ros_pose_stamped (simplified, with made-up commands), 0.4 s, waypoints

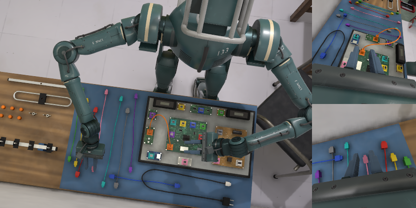R 591 -388 59, 71 0 -71, 1 -100 0, 25. L 456 2 160, 8 -82 -57, -100 -9 -1, 26. Base. Camera 565 -121 1420, -21 -2 -98, -15 99 1
right_pose: {position: {x: 0.5909, y: -0.3881, z: 0.0595}, orientation: {x: -0.924, y: -0.004, z: -0.383, w: 0.000}}
right_gripper: {position: 0.0248}
left_pose: {position: {x: 0.4556, y: 0.0018, z: 0.1603}, orientation: {x: 0.651, y: -0.601, z: 0.346, w: 0.308}}
left_gripper: {position: 0.0258}
base: {forward: 0.0000, left: 0.0000, turn_left: 0.000}

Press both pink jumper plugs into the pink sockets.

right_pose: {position: {x: 0.5900, y: -0.3851, z: 0.0175}, orientation: {x: -0.923, y: -0.004, z: -0.385, w: 0.007}}
left_pose: {position: {x: 0.4557, y: 0.0017, z: 0.1602}, orientation: {x: 0.651, y: -0.601, z: 0.346, w: 0.308}}
